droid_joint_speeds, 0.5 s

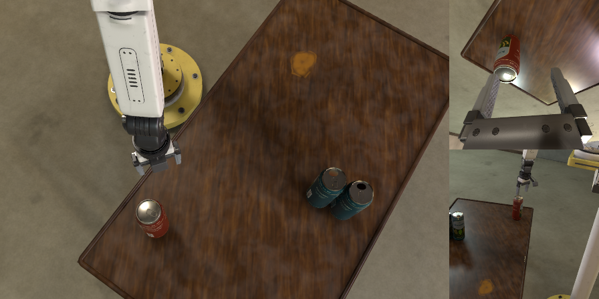R joints 41 82 82 8 11 -24, 458 -293 665, 8 -3 -100, 42 91 0, 68. Camera 739 -421 1539, -23 27 -94, 69 73 4

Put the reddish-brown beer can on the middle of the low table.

[0.13, 0.46, -0.74, -0.03, 0.14, 0.13, 0.00]
